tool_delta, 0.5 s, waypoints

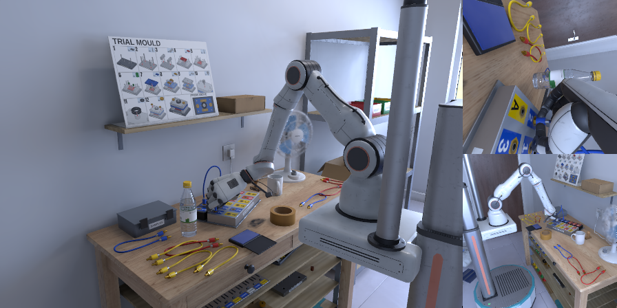R -82 594 1353, -53 75 41, -67 -7 -74, 0, tips 21 51 153, 26 79 156, 9 64 89, -14 61 79, -31 59 72. Base. Camera 641, 0 25 97, 100 0 0

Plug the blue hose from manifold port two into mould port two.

R499500499500500500533t502477503i496527501m499498512r500497512l501497511 B500500500
